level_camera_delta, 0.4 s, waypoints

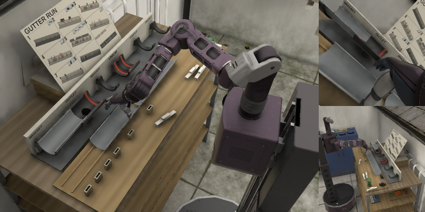R -146 1042 868, 0 100 0, -88 0 48, 81, tips 12 -16 100, 18 94 101, 3 95 103, -11 95 100, -24 92 82. Base. Camera 1116, 1 75 66, 100 -2 0

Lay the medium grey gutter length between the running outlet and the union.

R500526500t500500500i500501500m500500500r500500500l500500500 B500500500
